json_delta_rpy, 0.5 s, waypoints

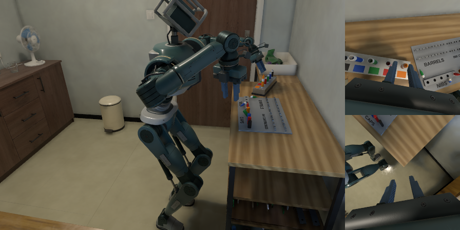R 369 -335 1112, 8 15 -99, 91 -42 1, 36. L 456 498 964, 52 -17 -84, -29 -96 1, 28. Base. Camera 488 -1220 1486, -33 83 -45, 93 35 -5

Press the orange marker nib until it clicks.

{"right": {"position": {"x": 0.1, "y": 0.0, "z": 0.0}}, "left": {"position": {"x": 5.5, "y": -14.3, "z": 15.2}, "rotation": {"roll": 9.4, "pitch": 27.5, "yaw": 23.6}}}
